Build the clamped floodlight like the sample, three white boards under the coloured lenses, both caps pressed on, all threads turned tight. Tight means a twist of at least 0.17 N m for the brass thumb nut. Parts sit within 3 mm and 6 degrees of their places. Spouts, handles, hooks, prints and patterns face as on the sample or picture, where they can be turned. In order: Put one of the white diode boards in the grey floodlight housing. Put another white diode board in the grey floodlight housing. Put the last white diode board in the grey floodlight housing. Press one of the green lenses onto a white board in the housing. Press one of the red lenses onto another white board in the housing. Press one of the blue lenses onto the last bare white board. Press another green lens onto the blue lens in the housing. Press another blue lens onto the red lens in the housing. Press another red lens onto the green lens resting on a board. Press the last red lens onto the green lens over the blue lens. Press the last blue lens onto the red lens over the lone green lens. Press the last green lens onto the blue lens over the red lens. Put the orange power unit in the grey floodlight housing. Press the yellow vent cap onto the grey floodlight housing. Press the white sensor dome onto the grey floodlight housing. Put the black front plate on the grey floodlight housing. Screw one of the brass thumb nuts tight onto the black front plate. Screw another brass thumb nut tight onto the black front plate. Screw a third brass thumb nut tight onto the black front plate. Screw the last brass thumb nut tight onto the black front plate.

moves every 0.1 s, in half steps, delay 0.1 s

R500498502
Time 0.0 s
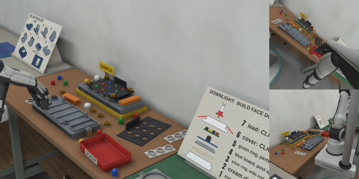C525 R402663564500600499573501569136t521485675i530648677m506649678r482650673l460647646e335568624

B499497500
B498490500
B496479500
B495469501
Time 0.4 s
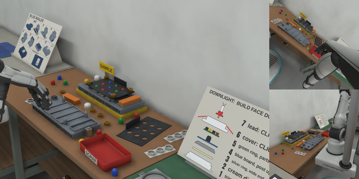C525 R403662562500600499573501569136t521485675i530648677m506649678r482650673l460647646e336568622

R501502498 B493459501
B491452501
B490446501
B489440501
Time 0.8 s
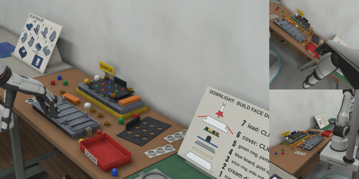C525 R414663546500600499572501569136t521485675i530648677m506649678r482650673l460647646e345568608

B489437501
B489434501
B489434502
B488436502
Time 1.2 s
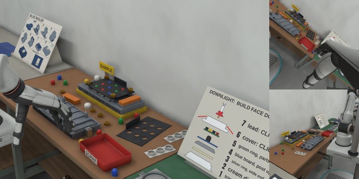C525 R430663522500600499572501569136t521485675i530648677m506649678r482650673l460647646e361568585

B489441501
B490444501
B491451501
B492458501
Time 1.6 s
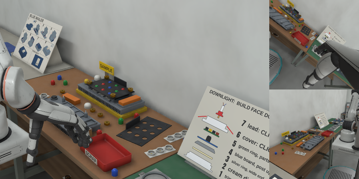C525 R445663501500600500572501570136t521484675i530648677m506649678r482650673l460647646e376569562

B494467500
B496478500
B498488500
hold
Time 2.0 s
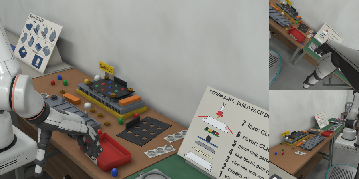C525 R452663490500600500572500570136t521484675i530648677m506649678r482650673l460647646e384568549

hold
hold
hold
hold
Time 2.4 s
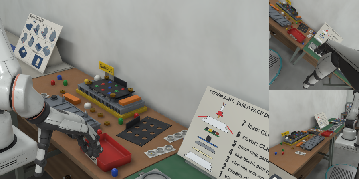C525 R452663490500600499572501570136t521484675i530648677m506649678r482650673l460647646e385568549

Ri499500500m500493500r500499500
Ri496500500m500459494r500474501l501492504
Ri493500500m501424465r501432485l504456508
Ri493500499m503427439r503412443l509416484
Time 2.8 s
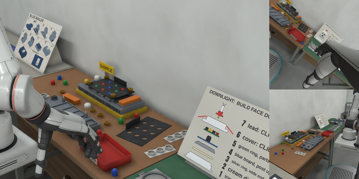C525 R452663490500600499572501570129t521485675i527648677m505623676r482634674l461642648e385568549

Rm504457437r503439428l509419444
Rm503487462r502475444l507456433
Rm500497486r501497478l502491458
Rm500499496r501499496l499503487
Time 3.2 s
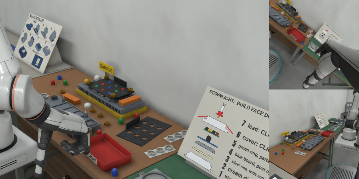C525 R452663490500600499572501570097t521484675i522643678m509562608r485557602l470554593e385568549

R499498504t500502501i500499500r500501493l500501495
R499498513500498500500t500507501i500494500r500501494
R500498525500496500500t500511501i500491500
R501500547500492500500t500514501i500492499
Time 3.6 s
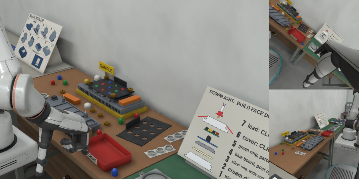C525 R452663491500600499571501570091t521487676i522638679m509562606r486557595l470555585e384568549

R503500571500490500500i500491499
R502498592500486500500i500489500
R499498605500482500500t500503498i500488500
R496498612502480500500t500508499i500488500
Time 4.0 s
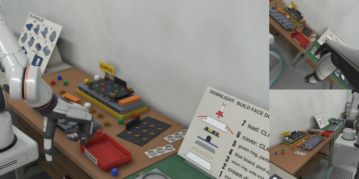C525 R453663507500600499564501577071t522500677i522625678m509562606r486557594l470555585e381566558

R496498612502478500500t500511500i500489497
R494498611502478501500t499512500i499488489
R494498611504476501500t500512500i501488481
R492498611504476499500t500510497i502489482
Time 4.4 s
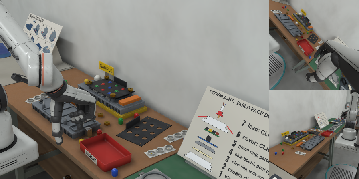C525 R451663532500600498551502586050t521513677i521608671m509562606r486557594l470555585e373565570

R490498612504476499500t500510493i502491489
R486498612504474501500t501510485i501496496
R486498611504474501500t501510481i500497500
R484498611504474499500t501510485
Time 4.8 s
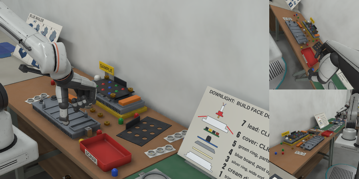C525 R449663556500600498533502594031t523527666i524598656m509562606r486557594l470555585e363566576

R481498610504474499500t499504499i500497499
R479500608504472501500t500507502i502490496m500500497r500501497l501501497
R479500608504472501500t501500498i500500499m500501500r500501500l501500500
R477498609504472501500t501501495i499502501m500500501
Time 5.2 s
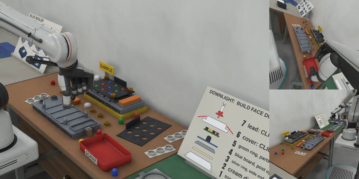C525 R445663579500600498513502599019t522536659i525592654m509562604r486557593l470556583e353568576

R474498611506472501500t501499496i499505502m500500502r500500501
R473498608506472501500t500501499i500501501
R470498606504472499500t500502500
R468500607504470499500
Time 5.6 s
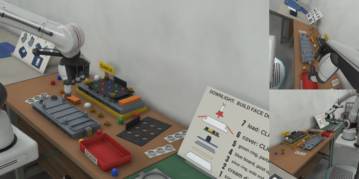C525 R439663603500600498491502600021t524536655i524596656m509562606r486557594l470555585e350569569

R466500607506470501500t500501500
R466502605506470501500
R464502606506470501500
R460504605506472501500
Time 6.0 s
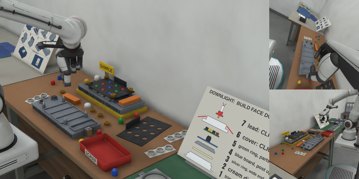C525 R431663626500600498468502595020t524537655i524596656m509562606r486557594l470555585e355568563

R459506603504472501500
R457508601504472501500
R457508601506470501500
R455510602506470501500
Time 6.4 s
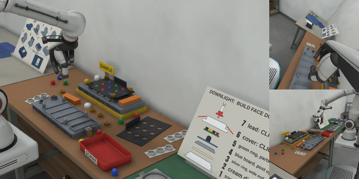C525 R422665648500600498448501585020t524537655i524596656m509562606r486557594l470555585e366566564

R454514598505472503500
R450518599505472503500
R449518597504474501500
R449520593504474501500
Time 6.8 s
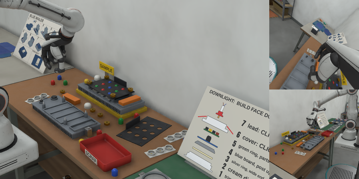C525 R412668670499600499430501572020t524537655i524596656m509562606r486557594l470555585e378566575

R449524593504474501500
R446530591505474503500
R446534589505474503500
R445540586504476501500
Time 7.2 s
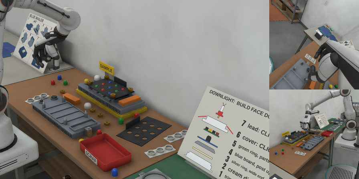C525 R400674690499600499417500556020t524537655i524596656m509562606r486557594l470555585e386569591

R444546584504476501500
R447552579504476501500
R448558574504476501500
R451568568505478503500
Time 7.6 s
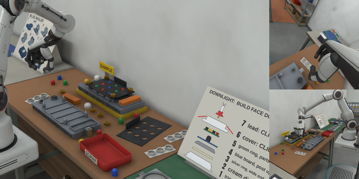C525 R388685708499600499408500540020t524537655i524596656m509562606r486557594l470555585e389577610

R455578560505478503500
R464588548504480501500
R470594538504480501500
R479590526504482501500
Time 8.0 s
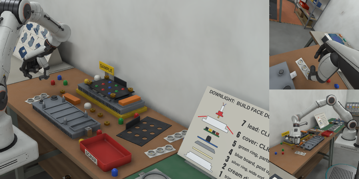C525 R379702721498600499403499524020t524537655i524596656m509562606r486557594l470555585e390590628

R491580513504486501500
R497558505504492499500
R500536500502496500500
R500514498
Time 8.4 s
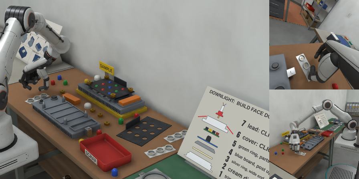C525 R376718724499600500401499515020t524537655i524596656m509562606r486557594l470555585e390601638

hold
hold
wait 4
R499496496
hold
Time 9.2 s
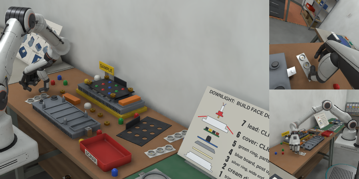C525 R376719724498600500401498514020t524537655i524596656m509562606r486557594l470555585e390602639

hold
hold
R501492498
R502488493
R508484484
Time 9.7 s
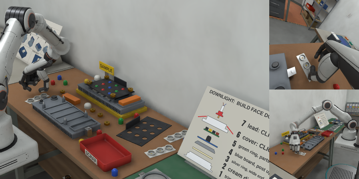C525 R376718724498600500401498514020t524537655i524596656m509562606r486557594l470555585e390602638

R513486476
R510494481
R503504489
hold
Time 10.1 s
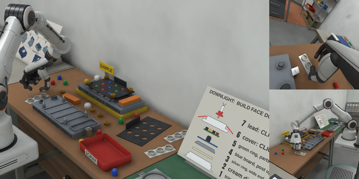C525 R378716720498600500401498514020t524537655i524596656m509562606r486557594l470555585e391599636

hold
hold
R499510496
R499522496502500500500
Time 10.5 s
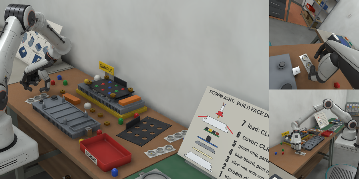C525 R378717720498600500401498514020t524537655i524596656m509562606r486557594l470555585e391599636

R499532496
R500532498
R501528498
R500518498t501503500i500497500
